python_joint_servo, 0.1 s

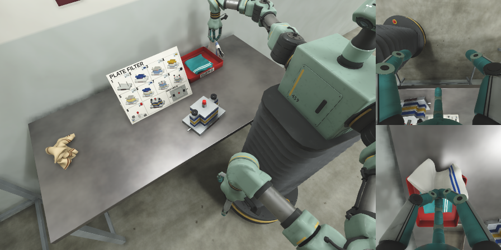R joints 101 116 -99 63 -132 109 19, 50 -802 160, -5 -1 -100, 28 96 -2, 0, tips 0 -5 147, 5 3 147, -11 7 147. L joints 90 36 -93 111 -125 105 82, 454 142 180, 0 0 -100, 78 63 0, 119, tips 0 68 147, 58 -34 147, -58 -34 147. Torso joints 462. Base. Camera 640 274 913, -18 -54 -82, -93 38 -5
right.servo_j([1.768, 2.018, -1.733, 1.095, -2.306, 1.900, 0.333])
right.gripper.move(0.000)
right.move_thumb(0.000, -0.005, 0.147)
right.move_index(0.005, 0.003, 0.147)
right.move_middle(-0.011, 0.007, 0.147)
left.servo_j([1.564, 0.622, -1.630, 1.940, -2.175, 1.834, 1.424])
left.gripper.move(0.119)
left.move_thumb(0.000, 0.068, 0.147)
left.move_index(0.058, -0.034, 0.147)
left.move_middle(-0.058, -0.034, 0.147)
torso.move(0.462)
base.move(0.000, 0.000, 0.000)

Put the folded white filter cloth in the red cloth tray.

right.servo_j([1.802, 1.963, -1.823, 1.111, -2.307, 1.872, 0.427])
right.gripper.move(0.050)
right.move_thumb(0.000, 0.029, 0.121)
right.move_index(-0.033, -0.019, 0.107)
right.move_middle(0.028, -0.016, 0.110)
left.gripper.move(0.120)
left.move_thumb(0.000, 0.067, 0.147)
left.move_index(0.059, -0.034, 0.147)
left.move_middle(-0.059, -0.034, 0.147)
